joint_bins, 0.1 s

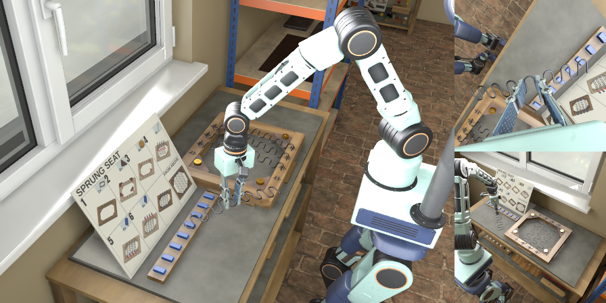R joints -38 31 -14 111 12 40 54, 437 207 151, -1 1 -100, 60 80 0, 25. Torso joints 411. Base. Camera 115 1137 1070, 28 -75 -60, -92 -38 5

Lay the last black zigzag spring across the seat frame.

135 127 123 131 132 127 132 33 128 128 128 128
